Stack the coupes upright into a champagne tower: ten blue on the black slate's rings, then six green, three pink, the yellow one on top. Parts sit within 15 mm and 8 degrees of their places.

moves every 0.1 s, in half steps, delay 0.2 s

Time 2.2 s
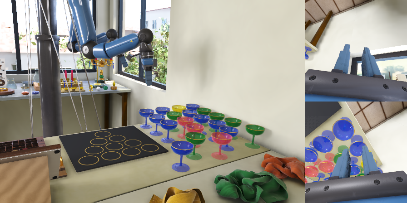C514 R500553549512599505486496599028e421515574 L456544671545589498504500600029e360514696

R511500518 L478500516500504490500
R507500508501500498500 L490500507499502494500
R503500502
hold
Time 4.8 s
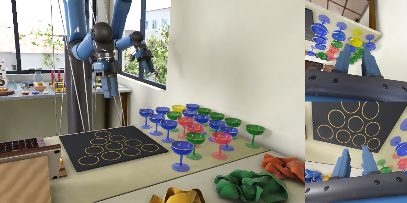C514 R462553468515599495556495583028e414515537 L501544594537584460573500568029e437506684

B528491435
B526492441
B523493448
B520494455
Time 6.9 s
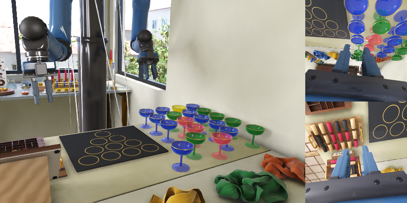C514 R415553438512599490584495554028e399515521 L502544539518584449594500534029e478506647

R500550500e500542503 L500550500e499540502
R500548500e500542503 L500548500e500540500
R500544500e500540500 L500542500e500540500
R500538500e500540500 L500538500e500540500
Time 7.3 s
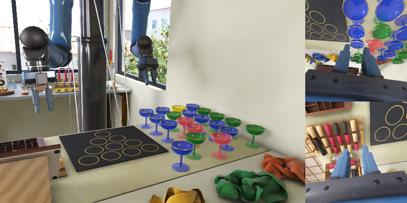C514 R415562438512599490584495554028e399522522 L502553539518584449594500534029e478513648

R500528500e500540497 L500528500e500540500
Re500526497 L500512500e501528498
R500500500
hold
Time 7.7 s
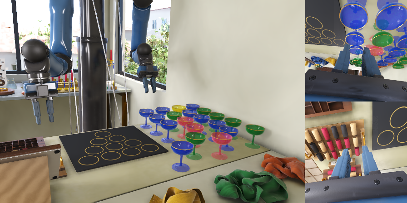C514 R415570438512599490584495554028e399531522 L502561539518584449594500534029e478522647

hold
hold
R514502501498500499500 L508502499500496500500
R531502499498502496500 L518504499500492503500
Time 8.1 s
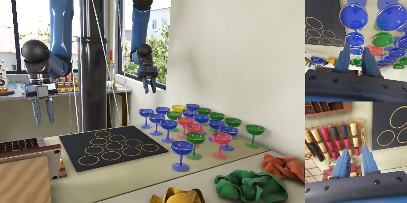C514 R415570438512599490584495554028e399532521 L502561539518584449594500534029e478523647

R555502497498502493500 L531506496501488506500
R576502495494502491500 L542508494501484506500
R594502496492504491500 L555510494502478507500
R604502496490504490500 L563512493501474508500
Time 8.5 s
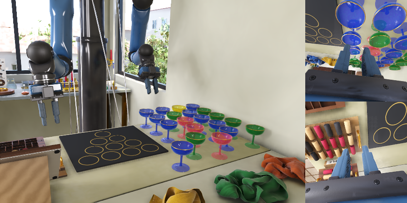C514 R422571438515598488585494553028e400532522 L505562538519584450592502539029e475524645

R609502495491504488500 L564512491500474507500
R610502494491504488500 L564512491502474507500
R609502495488504489500 L566512493502474507500
R609502495488504489500 L566512493501474506500
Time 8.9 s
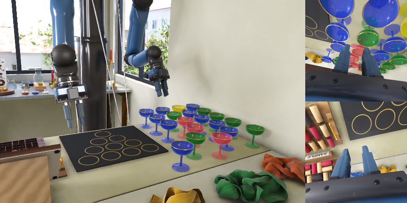C514 R444572437521596482586491551028e404532521 L519565537523586454583507555029e470528634

R609502495490504490500 L564512491501474506500
R608502494490504490500 L564512491501474506500
R608502494490504490500 L566512493501474506500
R609502495488506489500 L566512493501474506500
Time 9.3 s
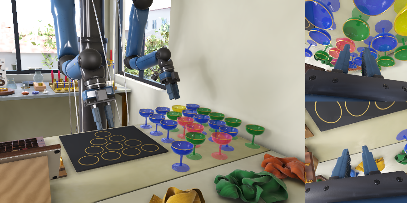C514 R468572436527592473586488549028e411530519 L533568535527588460570510571029e472532622

R609500495488506489500 L564512491501474506500
R608500494490504490500 L564510491500474507500
R608500494490504490500 L566510493498474506500
R605502495490504490500 L563510493498474506500
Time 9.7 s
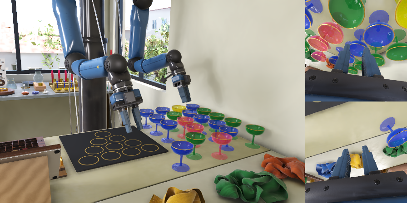C514 R493573435533588465587486546028e420527515 L548571533530589466554513583029e478534611

R591500496492504491500 L552510494496478505500
R572500497493504492500 L541508496496484505500
R547500498495502494500 L527504498498490503500
R527498498 L515500497499494502500
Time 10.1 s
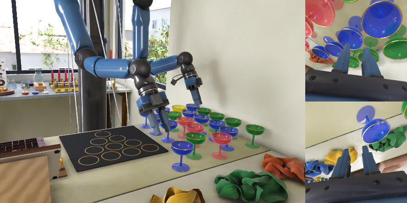C514 R515573434538583458588483545028e432521511 L562573531532590470536517592029e486535603

R511498498
hold
hold
hold
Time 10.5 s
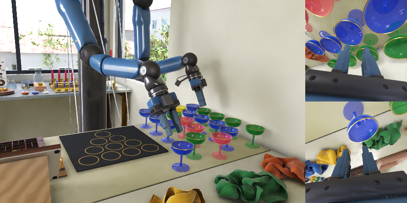C514 R523573434539581456588481544028e437518510 L566574531531590471531519593029e489534600

R501512496
R504528491498502499500
R504542491
R504548495
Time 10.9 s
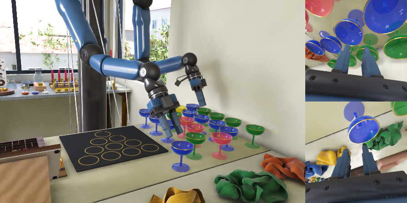C514 R523576433539581456588481544028e437518509 L566574531532590471531519593029e489534600

R501544498 L502500501
R500532500500500500472
R499518502
R500506500
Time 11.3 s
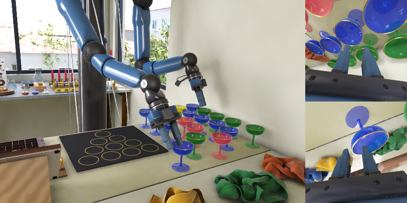C514 R523585432539580455588481544028e440515507 L566574531532590471531519593029e489534600

hold
hold
hold
hold
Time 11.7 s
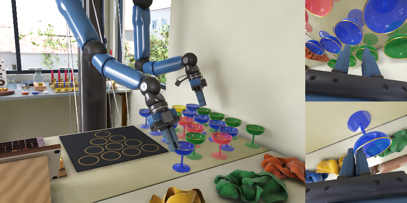C514 R523587432539580455588481544007e441514506 L566574531532590471531519593029e489534600

hold
R499488502
R496476502
R479466504
R456460509
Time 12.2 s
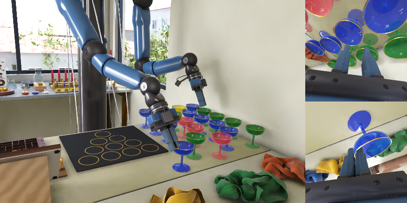C514 R523586432539580455588481544007e441514506 L566574531532590471531519593029e489534600

R428458515501498498500
R407460520
R396468521498498499500
R395478523
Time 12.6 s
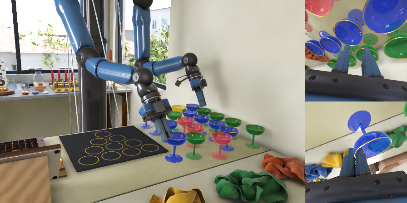C514 R517579434540581456588481544007e431522513 L566574531531590471531519593029e489534600

R393492521500498500500
R393504521
R392510523500498500500
R395510523500498500500
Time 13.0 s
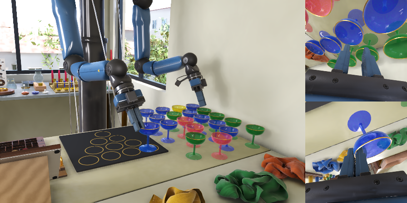C514 R491573439541580457587481546007e413531524 L566574531532590471531519593029e489534600

R410508519
R428506515
R452504511500498500500
R472502507
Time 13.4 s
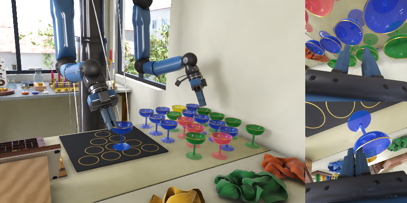C514 R468575444542580457586480547007e400534536 L566574531532590471531519593029e489534600

R489500502
R497500500
hold
hold
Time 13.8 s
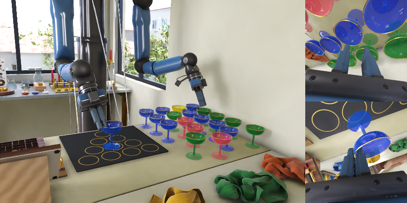C514 R461576446542580458586480548007e397535540 L566574531532590471531519593029e489534600

R500510500 L504512498
R498520499 L507528498
R498528499 L508542499
R500534500 L506550499
R500530500 L503544500
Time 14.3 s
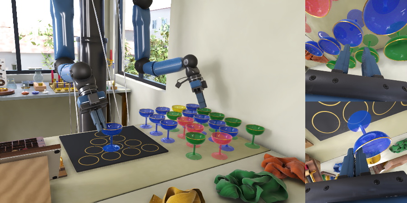C514 R461578445542580458586481548007e397535540 L567577531531590471531519593029e489534600

R500522500500500500521 L500532500498498499472
R499512502 L499518502
L499508502500500500500
hold
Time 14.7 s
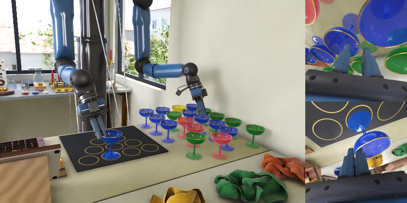C514 R461585445542580458586481548007e398535540 L568586530532590471531519593029e489534600

R500502500
hold
hold
hold
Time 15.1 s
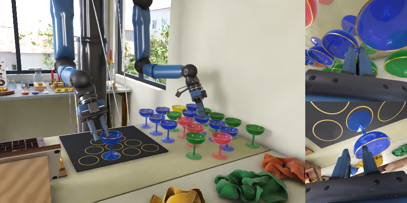C514 R461586445542580458586481548028e397535540 L568587531532590471531519593007e489534600

hold
R500494500 L500490500
R500486500 L500476500
R500478500 L501456498
R500470503 L497438498500502500500
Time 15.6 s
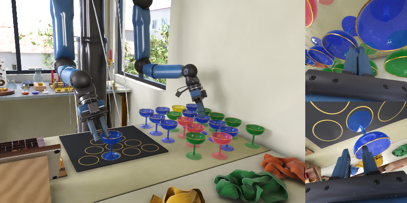C514 R461585445542580458586481548028e398535540 L567587531532590471531519593007e489534600

R497462513499498502500 L492416494500504500500
R496456522 L487402487499508502500
R493460532498494503500 L475402476499516502500
R491468541499492504500 L462414464500524500500
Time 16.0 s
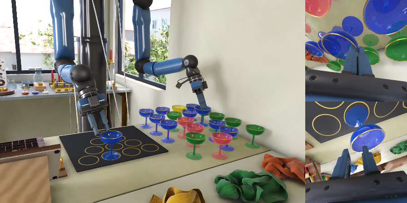C514 R461579446542580458585481548028e397535541 L567573530532590471532519593007e489534600

R493472545499492504500 L448438450498530499500
R492474547498492503500 L435464443500534500500
R492476547498492503500 L425486443500536500500
R494478548499492504500 L418498442499538502500
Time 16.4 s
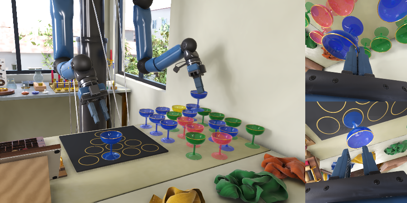C514 R459571455541581459584484553028e394534547 L559555522526590466547519586007e493534596

R492482550499490504500 L412508443499536502500
R491484551498490503500 L408510445500534500500
R491486551498490503500 L406514448500532500500
R491488551499490504500 L404516452499532502500
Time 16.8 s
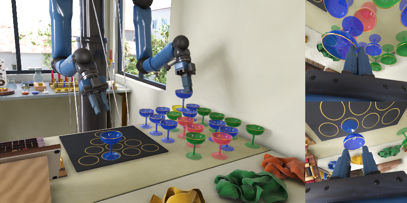C514 R457566466542582460580488558028e388534554 L541554509516590460569519570007e492534594

R492492554499490504500 L402520453499530502500
R492494554498492503500 L405522453499530502500
R490494553498492503500 L406524451499530502500
R491494551498490503500 L408528452499530502500
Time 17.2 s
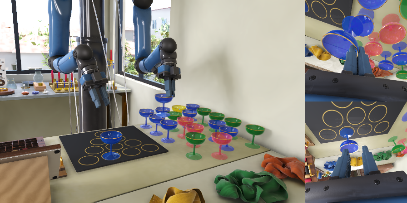C514 R456564476542582462577491564028e381532561 L522558500507591458582518554007e489534593

R492496554498490503500 L409532451499532502500
R492496554499490504500 L410536449499534502500
R492494554499490504500 L413540449500534500500
R493494552496490505500 L418540450500534500500
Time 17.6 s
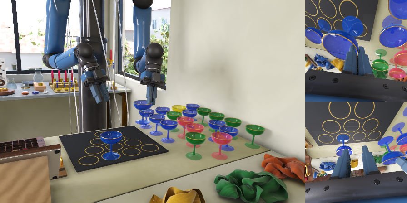C514 R453562489542583463572495570028e372528566 L499565487496590458593519530007e488533588

R493496545496492505500 L429534458499530502500
R495496534498494503500 L444526468499522502500
R497496523499496502500 L463516479499514502500
R499498514 L480508487500508500500
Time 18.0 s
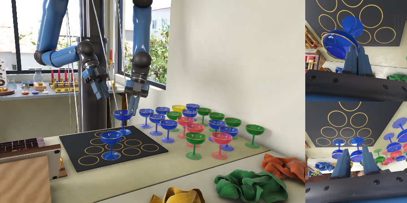C514 R452561501541584464567499574028e362524566 L481573477485591460598519506007e486531579

R500500507500498500500 L491504496500504500500
hold
hold
hold
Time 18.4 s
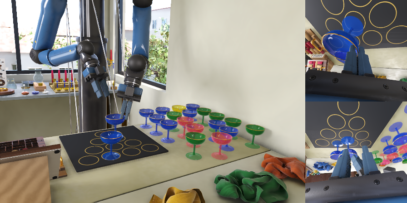C514 R451561504542584465565500576028e358523564 L475576474482590461598519499007e485530576

L499508494
L500518490499500502500
L498528489
L499534492
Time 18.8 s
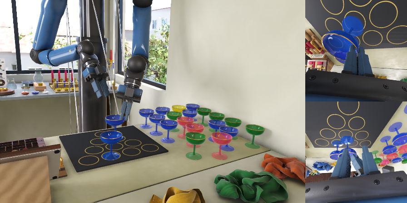C514 R451561504542584465565500576028e358523565 L475578473482590461598519499007e485530576

L498530496
L500524500500500500522
L500514500
hold
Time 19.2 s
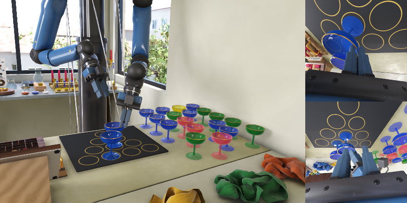C514 R451561504542584465565500576028e358523565 L475584471482590461598519498007e485530574

hold
hold
hold
hold
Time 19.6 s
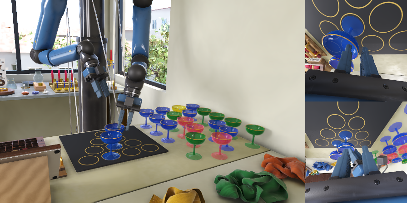C514 R451561504542584465565500576028e358523565 L475586471482590461598519499028e485530574

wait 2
R505502504 L500490500
R513504510503498500500 L502478501
R522506514506494499500 L504460501
R531508519507492500500 L513446503500498500500
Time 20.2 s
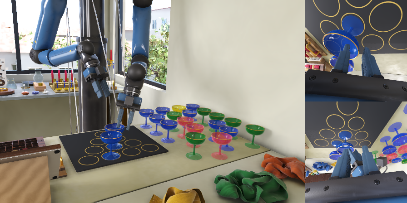C514 R452561505542584465565500576028e358523564 L475584471482590461598519498029e485530574

R537510524507492500500 L544440506497492500500
R543512526507490500500 L574442509496488499500
R545512527507490500500 L591454512496484499500
R544512528507490500500 L600466514496482499500
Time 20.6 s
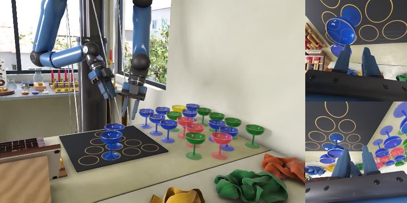C514 R459563509544585472560496580028e361526559 L482572472483590459598519502029e486530575

R542512527507490500500 L605478515496482499500
R543514526506490502500 L606484513496482499500
R545512527506490502500 L606492513494482498500
R545512527508490503500 L606498513494482498500
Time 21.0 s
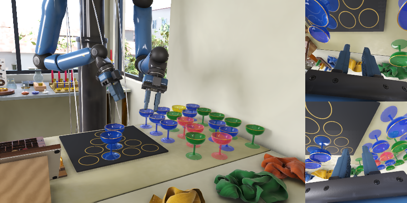C514 R469566515545587480554492584028e367529553 L504565475489588454597519514029e491531578

R542512527508488503500 L605506515496480499500
R542512527506488502500 L606510513494480498500
R542512527506490502500 L606514513494482498500
R542512527508490503500 L605516515495482496500
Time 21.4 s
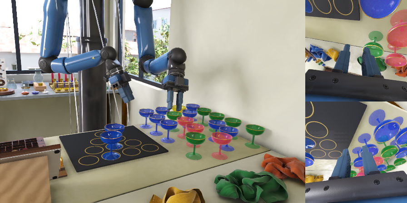C514 R478569520544589487548489587028e375532548 L525565478496586450595520526029e496531579

R542512527509490502500 L605516515495480496500
R542510524507490500500 L605516515495480496500
R536508522507490500500 L606512513495482496500
R528508519507492500500 L606510513495482496500
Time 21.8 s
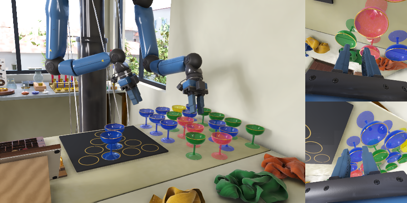C514 R487572526543590495541485590028e384534545 L549569481505584446590520538029e502529579

R519506512504494501500 L606510516495480496500
R511502506 L603510516497480498500
R505500504 L589506512497484498500
L568504509497488498500
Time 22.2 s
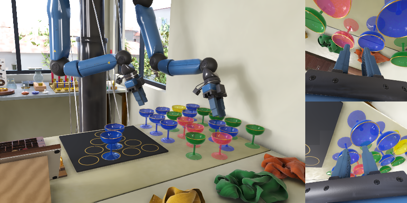C514 R494574530543590502536482592028e391534543 L575572485515582444583520552029e510527576

L545504507497492498500
L528502503500494497500
L512500501
hold
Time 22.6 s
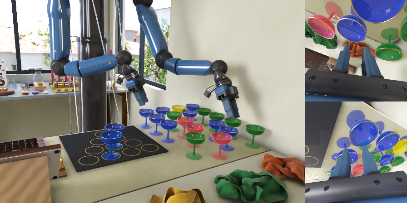C514 R494574531543590502536482592028e391534543 L589573487521580444579520558029e518523574

hold
hold
R503514500502500501500
R507528498 L500500500
R507542498
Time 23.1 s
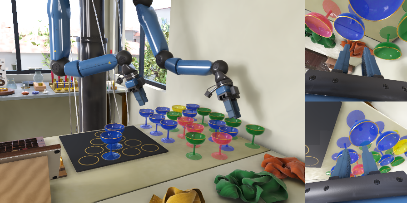C514 R494574531543590502536481592028e391534543 L590573487522580445579519559029e518523573

R503548500501498498500
R502542501
R500532500500500500472
R500518500
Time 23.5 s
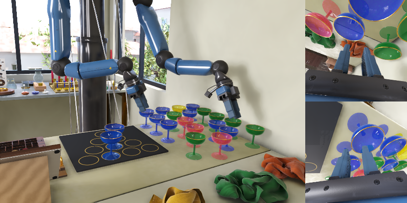C514 R495582530543590503535480592028e392534543 L590574487522580445579519559029e518523573

R500508500
hold
hold
hold
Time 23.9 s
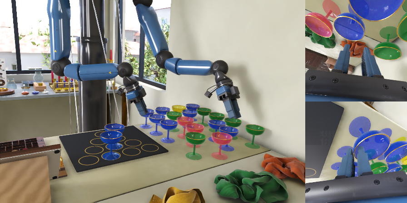C514 R496587530543590503535480592007e392534543 L590573487522580445579519559029e518523573

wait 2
R500490500
R496478499
R484462491498502499500
R466452479498504499500
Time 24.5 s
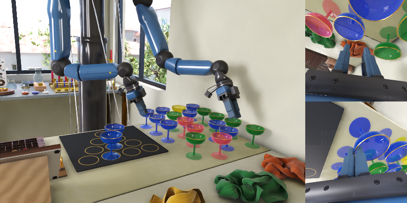C514 R495587530542591503535481592006e392535543 L590574487522580445579519559029e518523573

R444446465500508500500
R428446453500510500500
R420452444500512500500
R419460438500512500500
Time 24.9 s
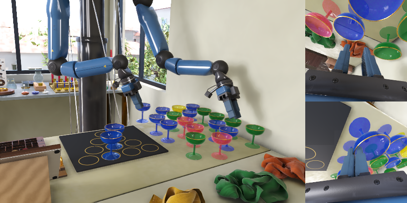C514 R488577526543591501538481590006e386534545 L590574487522580445579519559029e518523573

R419470431500514500500
R420480427500514500500
R424492422500514500500
R428502417500514500500
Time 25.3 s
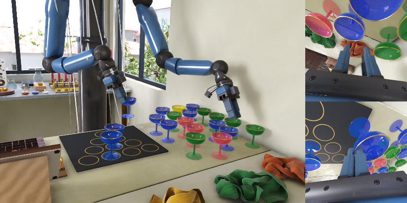C514 R470568512543590497546481587006e378532553 L590573487522580445579519559029e518523573

R431510412500516500500
R434514409499516502500
R436512406499518502500
R439512405500520500500
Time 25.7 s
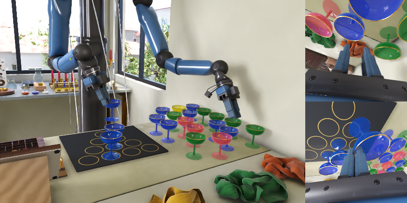C514 R454568494542590493555480581006e383532561 L590573487522580445579519559029e518523573

R451514400500522500500
R465518398499522502500
R484520409499520502500
R502522428498518499500
